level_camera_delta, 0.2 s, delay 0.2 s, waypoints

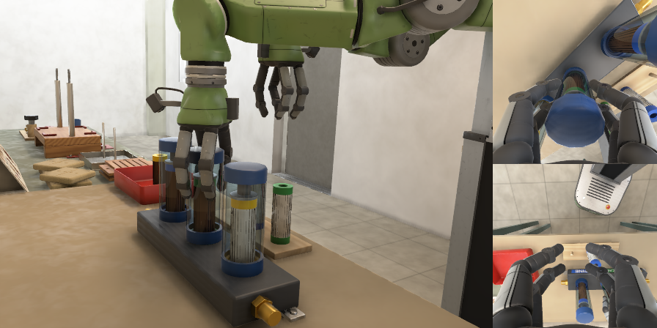R 68 77 888, 0 100 0, 53 0 -85, 33, tips 18 -24 146, 18 24 146, -18 24 146, -18 -24 147. L -57 173 644, 0 100 -1, 23 0 97, 40, tips 19 28 145, 18 -28 146, -18 -28 147, -18 28 146. Base. Camera 300, 1 21 98, 100 -3 0

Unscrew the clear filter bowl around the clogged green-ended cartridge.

R500500499500500500501t500500500i500500500m500500500r500500500 L500501500501525500516t499510501i500490500m500490500r500509500 B500500500
